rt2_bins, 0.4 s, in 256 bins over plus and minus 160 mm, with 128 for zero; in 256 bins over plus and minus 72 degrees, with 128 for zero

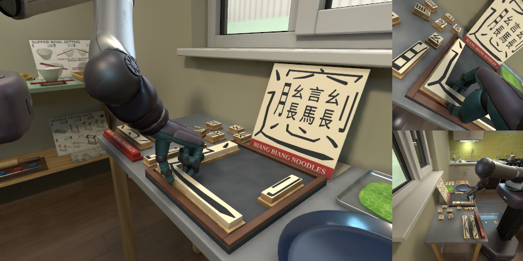R 372 -124 36, 0 0 -100, 100 -1 0, 24, tips 16 27 124, 24 66 125, 6 66 125, -10 43 56, -22 42 51. Base. Camera 146 -486 288, 56 75 -35, 80 -60 -1

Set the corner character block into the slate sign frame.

0 128 128 127 128 128 128 226 125 109 134 129 139 131 128 137 131 128 128 128 128 128 128 128 128 128
